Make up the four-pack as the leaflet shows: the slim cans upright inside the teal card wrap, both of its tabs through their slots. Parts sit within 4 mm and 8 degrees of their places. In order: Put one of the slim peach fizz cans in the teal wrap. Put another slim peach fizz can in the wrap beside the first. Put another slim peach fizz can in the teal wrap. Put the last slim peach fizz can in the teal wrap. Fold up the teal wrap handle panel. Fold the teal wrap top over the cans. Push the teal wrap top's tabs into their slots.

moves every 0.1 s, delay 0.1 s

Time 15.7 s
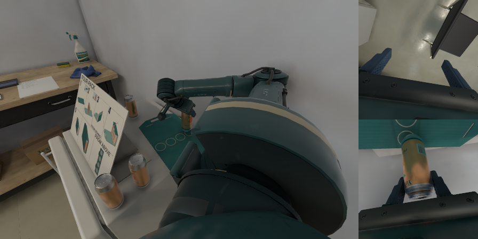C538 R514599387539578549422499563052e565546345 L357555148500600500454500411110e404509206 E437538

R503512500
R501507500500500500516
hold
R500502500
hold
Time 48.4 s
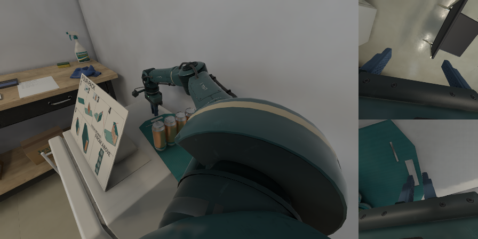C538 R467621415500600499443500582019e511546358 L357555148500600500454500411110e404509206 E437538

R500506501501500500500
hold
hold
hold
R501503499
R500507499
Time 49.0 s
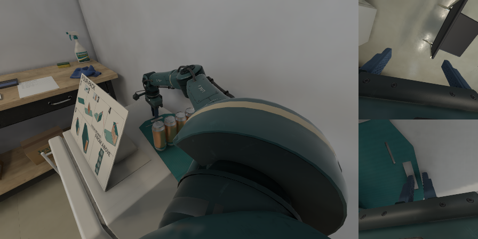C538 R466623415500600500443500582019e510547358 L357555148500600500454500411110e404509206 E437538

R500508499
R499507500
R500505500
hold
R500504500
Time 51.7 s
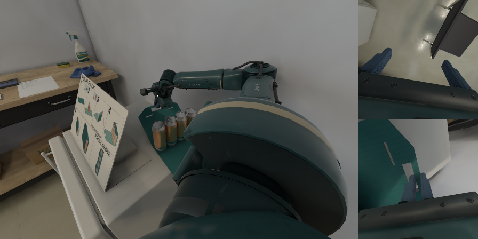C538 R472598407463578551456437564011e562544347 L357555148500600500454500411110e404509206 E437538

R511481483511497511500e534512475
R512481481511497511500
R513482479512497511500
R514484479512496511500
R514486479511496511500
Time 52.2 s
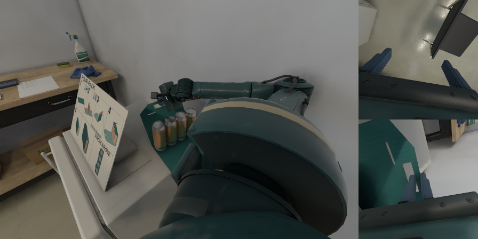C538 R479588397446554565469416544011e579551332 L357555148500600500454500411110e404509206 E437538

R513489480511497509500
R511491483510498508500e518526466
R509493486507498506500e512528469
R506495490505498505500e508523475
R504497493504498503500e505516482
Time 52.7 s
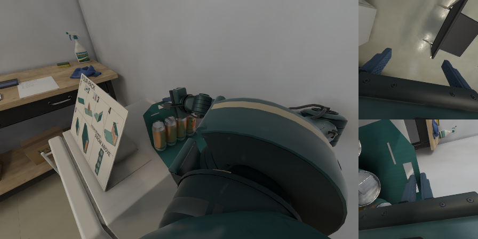C538 R485583388437533570481406528011e587564315 L357555148500600500454500411110e404509206 E437538

R502499496503499502500e502509490
R501499498e501503496
Re500499500
hold
hold
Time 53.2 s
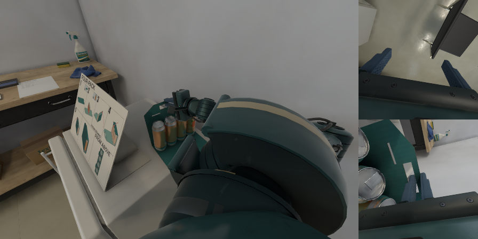C538 R486583387435529570483404524011e588566313 L357555148500600500454500411110e404509206 E437538

R499499500500500500511
hold
R500499499
hold
R501500500499500499500
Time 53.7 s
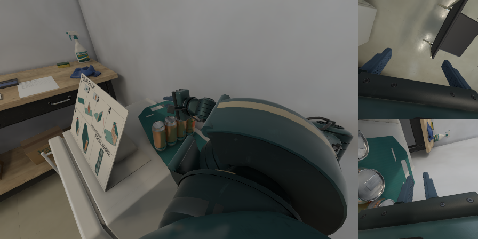C538 R486582387435529570483404524022e588566313 L357555148500600500454500411110e404509206 E437538

R502494499496500496500
R502489497491500492500
R502487493488500489500
R501488490487501488500e498463516
R500490486487501488500e495475514
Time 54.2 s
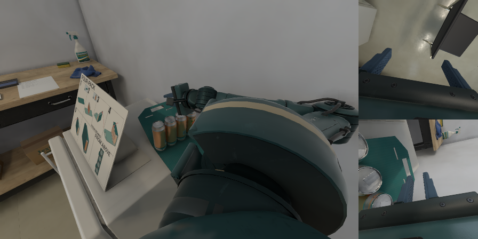C538 R487578385440547565472412537022e588548320 L357555148500600500454500411110e404509206 E437538

R500493484487500488500 L500500500500501500460
R501495482486500488500 L500500500500505500460
R501497480486500487500 L500500500500510500460
R500497479487500487500 L500500500500515500460
R500496479487500488500 L500500500500518500460
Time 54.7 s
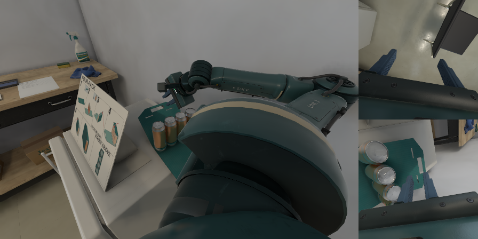C538 R487575375454573550453432557022e583541328 L357555147500600500445500416081e404509206 E437538

R501496479486501488500 L500500500500519500460
R501496479486501488500 L500500500500519500460
R501496479486500488500 L500500500500518500460
R500496478487500488500 L500500500500518500460
R499496475487500488500 L500500500500519500460
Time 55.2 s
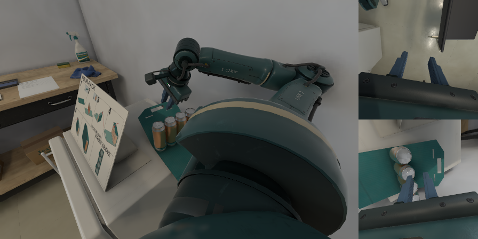C538 R488572364473592529441460571022e574539338 L357555147500600500420500440036e405507205 E437538

R497496469488500488500 L500500500500519500500
R493497459489501489500 L500500500500519500500
R490499451490501491500 L500500500500519500500
R487501447490500492500 L500500500500519500500
R485501448490500492500 L500500500500519500500
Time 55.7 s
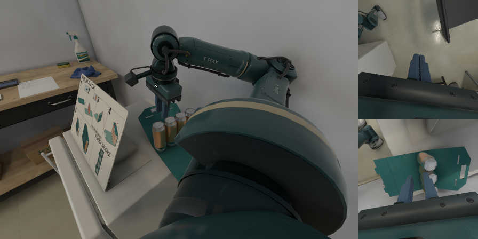C538 R484571343491599510437487576022e558539350 L357555148500600500404500472000e406505205 E437538

R479502451492503494500 L500500500500518500500
R473504454495507496500 L500500500500518500500e503493497
R468505458497509498500e439501514 L500500500500519500500
R464505462499510500500e438498509 L500500500500519500500
R462505464499511500500e437499504 L500500500500518500500
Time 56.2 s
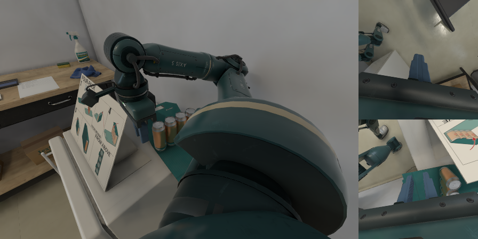C538 R471573318500600500444500583022e526540359 L357555148500600500400500507000e407502204 E437538

R464505465499511500500e439500498 L500500500500516500500
R471504471500509501500e452498495 L499500500500512500500
R480503480500506501500 L500500500500508500500
R489502490 L501500500500504500500
R496501497499501500500
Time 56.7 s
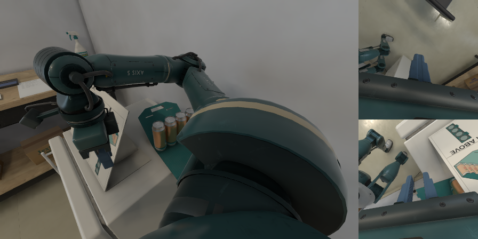C538 R456574304500600501457500591022e504539357 L357555147500600500404500529000e408501203 E437538

hold
hold
hold
Re504488500
Re508476500
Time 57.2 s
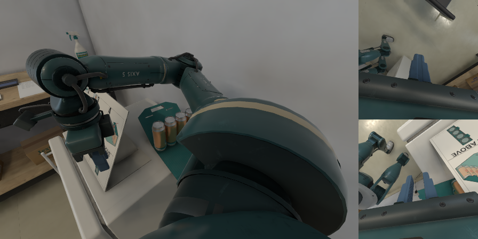C538 R455575303500600500458500591022e504537357 L357555148500600500404500530000e408501203 E437538

Re509473499
Re508474498
Re508474497
Re507473495
Re507473494 L500500500
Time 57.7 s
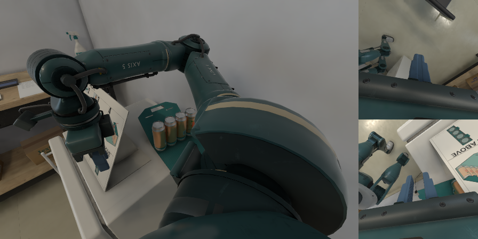C538 R455575303500600500458500591022e509523356 L357555148500600500404500530000e408501203 E437538

Re506474493
Re506474492
Re505473490
Re505471488
Re505471487
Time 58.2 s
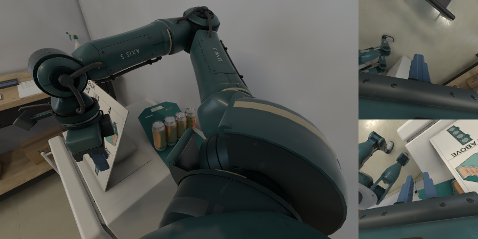C538 R455574303500600500458500591022e512508351 L357555148500600500404500530000e408501203 E437538

Re504471485
R500500500501500500500e504471484
Re503471481
R500500500e503479486
Re501490493
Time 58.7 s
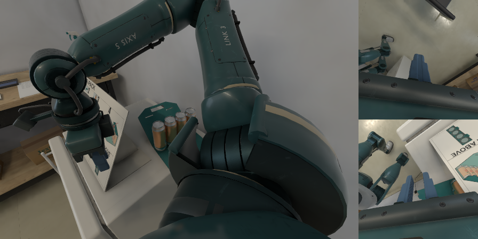C538 R455574303500600500458500591022e513494342 L357555148500600500404500530000e408501203 E437538

hold
hold
R500500500
hold
B500500496
B500500489
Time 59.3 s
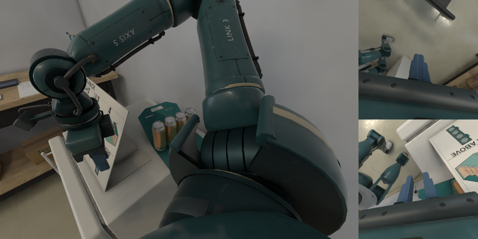C538 R455574303500600500458500591022e513493342 L357555148500600500404500530000e408501203 E437538

B501500480
B502500472
B502500463
B502500455
B502500448
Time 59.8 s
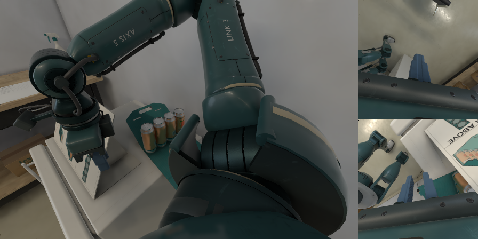C538 R455574303500600500458500591022e514493342 L357555148500600500404500530000e408501203 E437538

B502500442
B502499436
B503499430
B503500425
B503500422
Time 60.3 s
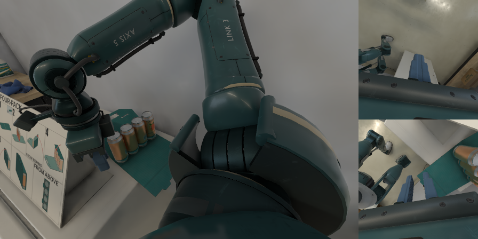C538 R455574303500600500458500591022e513493342 L357555148500600500404500530000e408501203 E437538

B503500419
B503500418
B503499417
B504499416
B504500417
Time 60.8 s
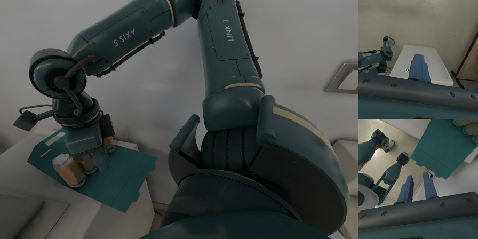C538 R455574303500600500458500591022e513494342 L357555148500600500404500530000e408501203 E437538

B503500419
B503500423
B503500426
B503500432
B503499437
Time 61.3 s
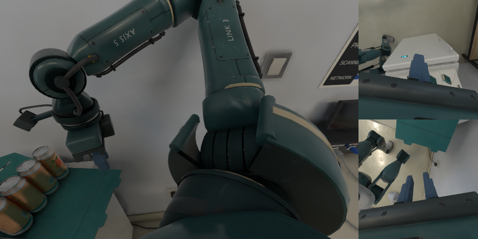C538 R455574303500600500458500591022e514493342 L357555148500600500404500530000e408501203 E437538

B502499442
B502500449
B502500458
B501500465
B501500472
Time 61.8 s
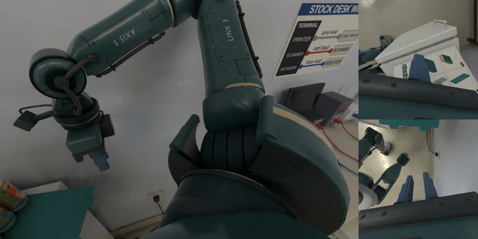C538 R455574303500600500458500591022e514493342 L357555148500600500404500530000e408501203 E437538

B501500481
B501500490
hold
hold
hold
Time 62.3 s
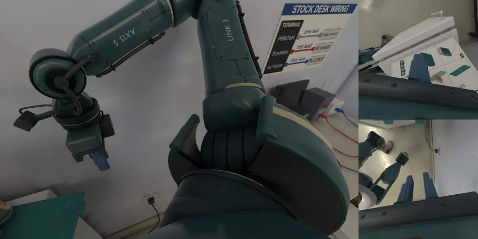C538 R455574303500600500458500591022e513493342 L357555148500600500404500530000e408501203 E437538

hold
hold
E507500
E527500
E558500
E592500
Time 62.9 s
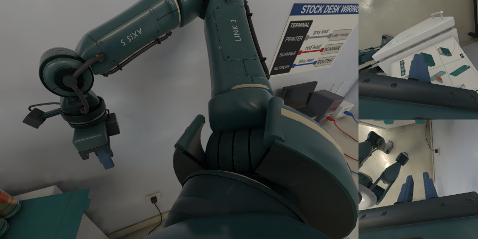C538 R462574307500600500467500594022e524493340 L351555161500600500408500538000e406501212 E442538

E621500
E641500
E649500
E647500
E633500
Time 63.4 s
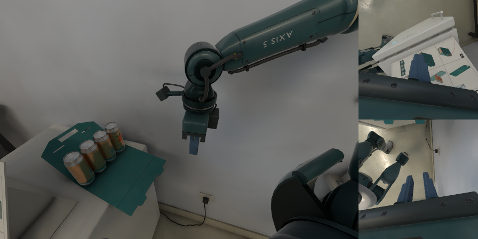C538 R524574312500600500537500593022e592493296 L344555276500600500456500590000e419501278 E484538

E608500
E575500
hold
hold
hold
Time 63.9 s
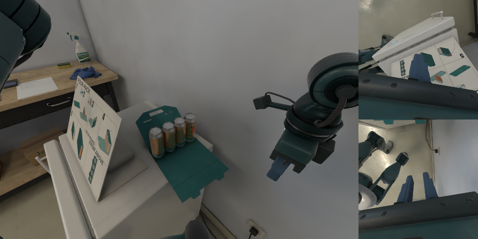C538 R555574296500600500570500571022e612493255 L375555333500600500494500600000e445501306 E507538

hold
hold
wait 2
L514498507501505500500
L529496515501511500500
L542494521502515501500
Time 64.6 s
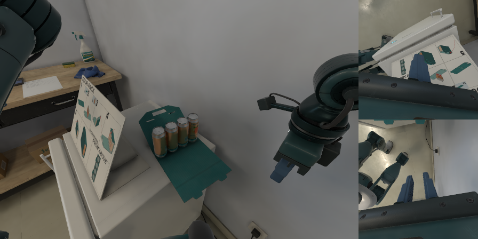C538 R555574296500600500571500571022e612493254 L382554337500600501503499600000e450500306 E507538

L547493523502517501500
L549493524502518501500
L549493525502518500500
L549493526503518500500
L549494526503519500500e524499490
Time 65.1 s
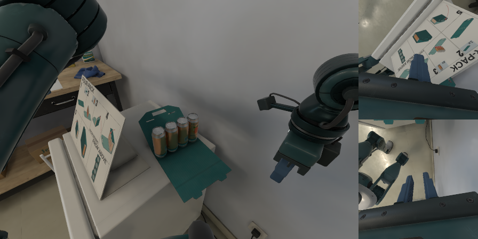C538 R555574296500600500571500571022e612493254 L407550350499600506535495594000e467501302 E507538

L548495527503518500500e519500492
L546497529502518500500e515503495
L545499531502518500500e511505498
R499502502500500500528 L546500532503518500500e506502498
R495513508500502500500e499509516 L546500532503517500500e500497498
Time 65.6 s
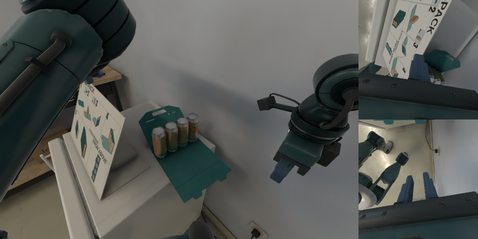C538 R555575296500600500571500571026e612493255 L433549366501600510564492576000e475502299 E507538

R490524516500504500500e497519531 L544500532503517501500e497500501
R486535524500506500500e494527542 L544503533503518501500
R483541528500507501500e492535544 L541511531502517500500
R482543529500508501500e488535542 L534523527502512500500
R482543530500508501500 L527536522501506500500
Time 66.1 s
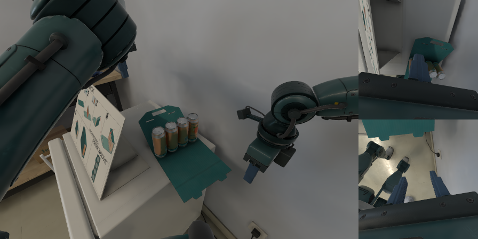C538 R548593308500600499578500562050e608508275 L455554382503599513584490554000e473506303 E507538

R483543529501508500500 L520546517501502499500
R484544527501507500500 L514551513
R488540520501505500500 L511553511
R493535511501503501500e493529515 L511549510
R497532505e500528509 L509540508
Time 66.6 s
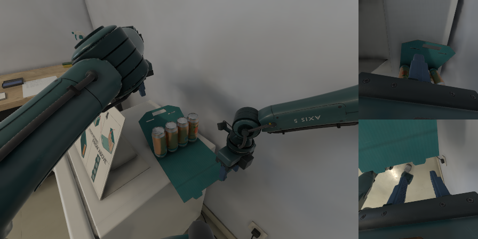C538 R541615320500600500584500554050e598522290 L463580389504599513585489552000e475521308 E507538

R500527502 L507528506
R500516500 L503515503
hold
R500500500 L500500500
hold
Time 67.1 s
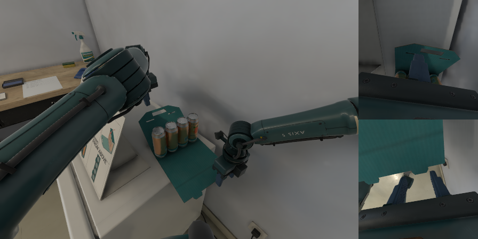C538 R541622320500600500585500553050e597527292 L465588391504599514585489552000e474525309 E507538

R501500501
R502502503
R504505505500500499500
R503507504
R500507502
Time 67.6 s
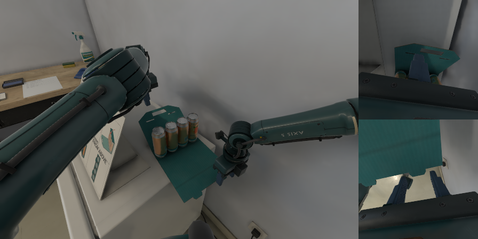C538 R542624322501600500585499553050e597528292 L465588391504599514585489552000e474525309 E507538

R499505501
hold
R500500501
R500500501500500500481
hold
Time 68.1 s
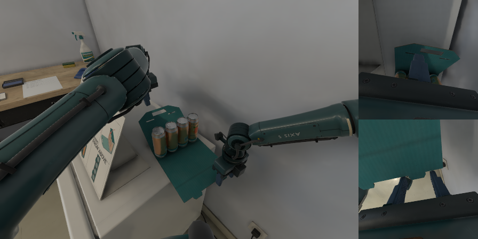C538 R542625322501600500585499553049e596529292 L465588391504599514585489552000e474525309 E507538

hold
hold
hold
hold
R500500500500500500495
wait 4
R502499497
R504498493e509503495
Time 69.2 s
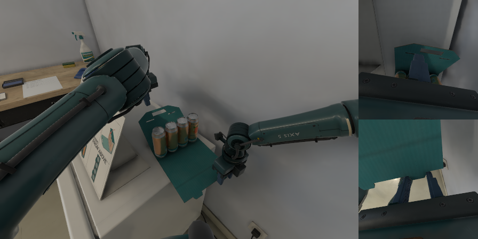C538 R542625322500600500585500553035e596529292 L465588391504599514585489552000e474525309 E507538

R507499489e515508492
R509500487
R509500486
R508500486
R507501488
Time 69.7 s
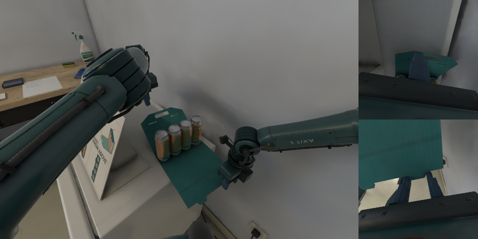C538 R545625316500600501585499553035e603531288 L465588391504599514585489552000e474525309 E507538

R506501490
hold
hold
hold
R500492500499500500500
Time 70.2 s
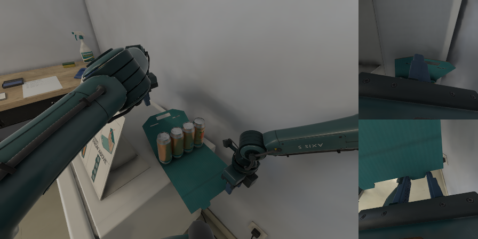C538 R547625314501600500585499553035e604531287 L465588391504599514585489552000e474525309 E507538

R500483501498500499500
R499474502497500499500
R498469504496500498500
R496464508496500497500
R494461511495500497500
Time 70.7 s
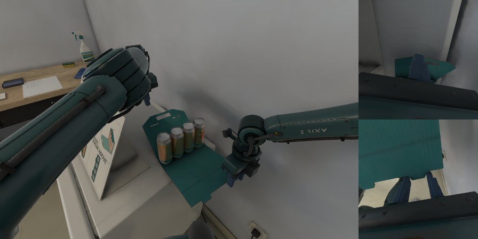C538 R546611316504600493585500553035e603524287 L465588391504599514585489552000e474525309 E507538

R491459516497500497500e485479504
R489460520499500498500
R486460525502500500500
R483462528504501502500
R481466532505501503500
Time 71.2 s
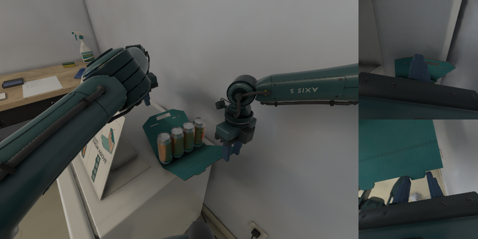C538 R539590327506600492585500553035e595515289 L465588391504599514585489552000e474525309 E507538

R479470535505500503500
R480478534504500502500
R481486531502500501500
R485492526498500498500
R489497521494500496500
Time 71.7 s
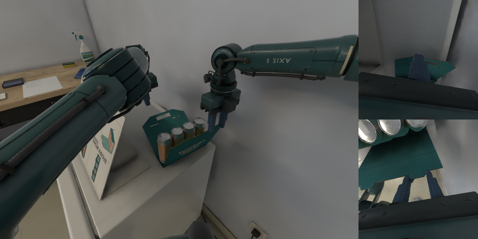C538 R529578343504600494585500553035e581515296 L465588391504599514585489552000e474525310 E507538

R491501518491500494500
R491504518489500492500
R491506519490500493500
R490509520494500495500
R490511520501500500500
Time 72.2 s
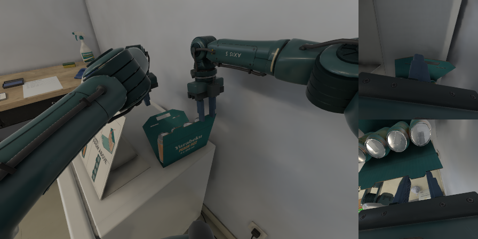C538 R523576353513597478585500553035e556522302 L465588391504599514585489552000e474525310 E507538

R490513520507500504500
R491515520512500507500
R492517518514500508500
R493518516516500510500
R494519515516500510500
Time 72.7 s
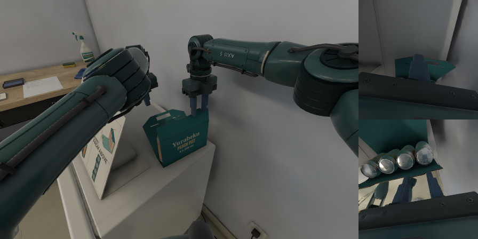C538 R517578362501600499585500553035e561521302 L465588391504599514585489552000e474525310 E507538

R496518513516500510500
R496515512516500510510e528497496 L500502501
R497516511516500510505 L501514503500501501500
R497517510517500510500 L502528505
R498515506517500510500 L502533505
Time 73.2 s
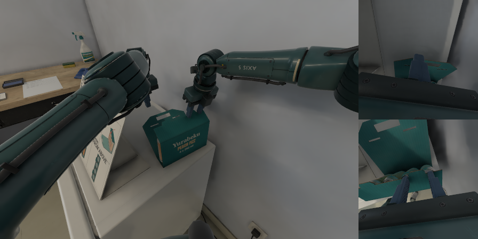C538 R514585368482594529585500553041e575521299 L465594392504599513585490551000e473529311 E507538

R500511502516500510500 L501530503
R501510499515500510500 L501526500
R501511498514500509500 L501522499
R501509498508500505500 L501514500
hold
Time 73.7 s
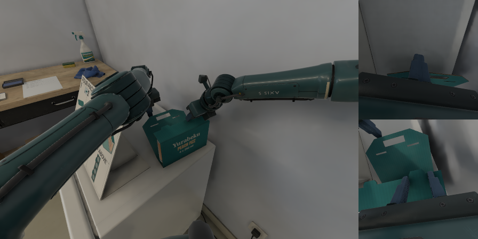C538 R514589368469580551585500552041e585520296 L466606392504599513585490551000e472536312 E507538

hold
hold
R500503499504500503500 L503499495499500500500
R500503498509500506500 L506497490498500499500
R501502497511499507500 L509489487494499496500
R501502497510499507500 L509482486491499494500
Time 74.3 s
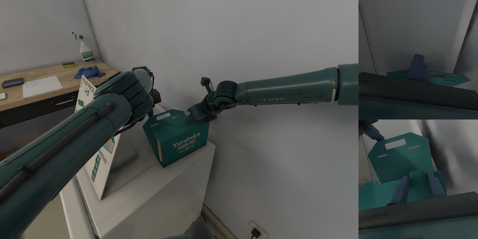C538 R514589368465573558585499552041e589521294 L467605389505599511585490552000e474533311 E507538

R500503497509500507500 L510480484489500493500
R500503496509500506500 L511480482488500493500
R502502494506500504500 L512480481487500492500
R503503493e506503497 L513482480487500492500
R501503495497499499500e497490500 L513484479488500492500
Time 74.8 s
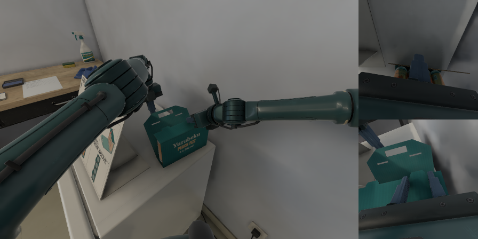C538 R515589367459560569585499552040e597530292 L473594380518598490583490555000e471529312 E507538

R500504497493499496500 L513487479488500492500
R500504499490500494500 L514489479488500492500
R500504500488500493500 L514491479488500493500
R501504500487500492500 L512494481489500493500
R501504500488500492500 L510496484490500494500
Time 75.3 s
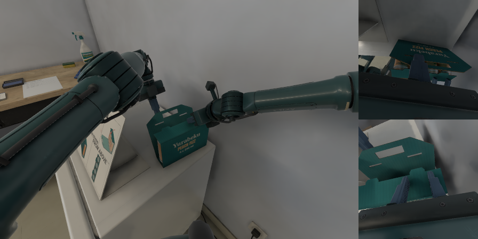C538 R515589367464572559585500552040e588517294 L480588369531590470582491557000e470527311 E507538

R500503500492500495500 L507498489493500496500
R500502499 L505499493496501497500
L503499496
L501500498499500500500
L500500500
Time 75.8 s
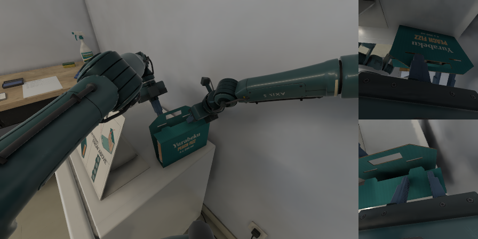C538 R515589367468580552585500553040e585516294 L483587364536585462582491557000e470527311 E507538

hold
hold
R500501500 L502500497498500498500
R499501501 L504500493496500497500
L506500491495500497500
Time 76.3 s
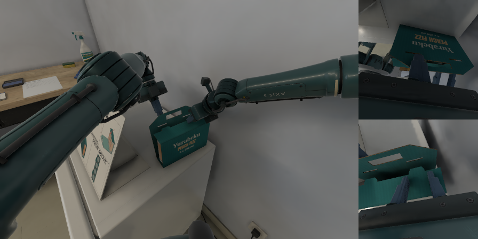C538 R515589367468580552585500553040e585516295 L484587363537584460581491557000e470527312 E507538

R500501500 L507499490494500497500
R500500500 L506499491495500497500
L505500492497500498500
R500501500
R500502500 L502500498
